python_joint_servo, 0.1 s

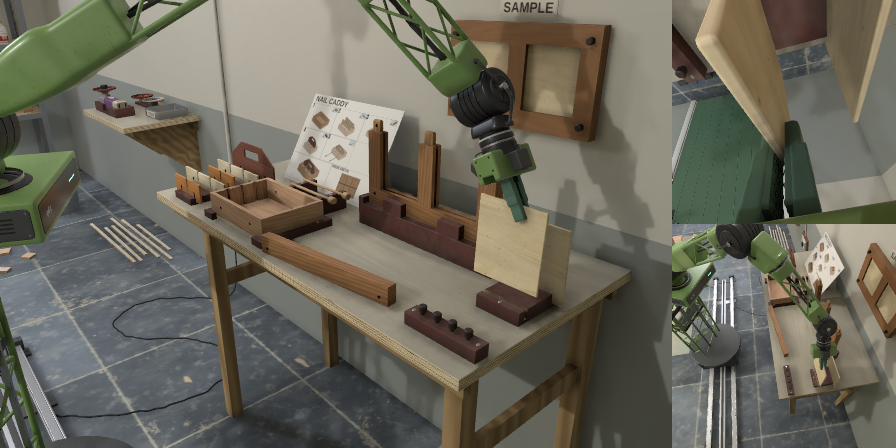R joints 11 57 80 -48 35 -89, 1037 -292 195, 19 -47 -86, 90 44 -4, 5. Torso joints 816. Base. Camera 512 -1160 609, 18 90 -39, 98 -21 -3
arm.servo_j([0.190, 0.996, 1.405, -0.838, 0.608, -1.554])
arm.gripper.move(0.005)
torso.move(0.816)
base.move(0.000, 0.000, 0.000)

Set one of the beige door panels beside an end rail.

arm.servo_j([0.163, 0.946, 1.411, -0.794, 0.648, -1.569])
arm.gripper.move(0.000)
